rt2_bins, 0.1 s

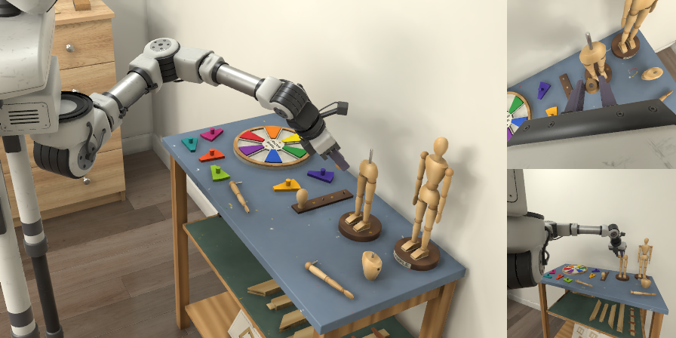R 866 5 205, 64 2 -77, 3 -100 0, 26. Base. Camera 360 -1217 993, 20 82 -53, 98 -21 4

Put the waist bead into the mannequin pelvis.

0 133 126 140 128 128 128 254 128 128 128
